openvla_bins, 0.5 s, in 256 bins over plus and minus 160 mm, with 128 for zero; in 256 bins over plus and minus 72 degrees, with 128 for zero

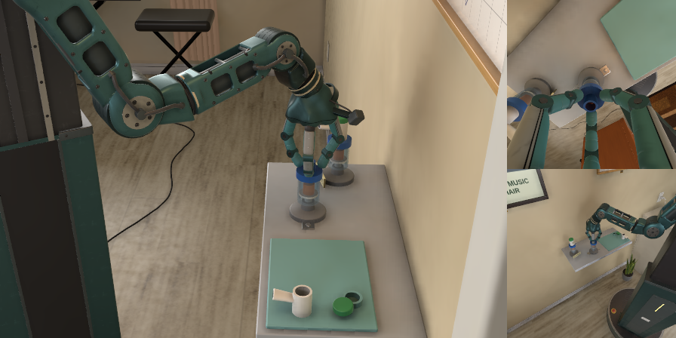R 105 -11 1231, 1 87 49, -93 18 -31, 31, tips 0 -24 152, 20 12 152, -20 12 152. Base. Camera 702, -1 -87 -49

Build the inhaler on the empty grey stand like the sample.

128 128 128 128 130 129 34 128 132 128 125 126 128 131 126 128 128 128 128
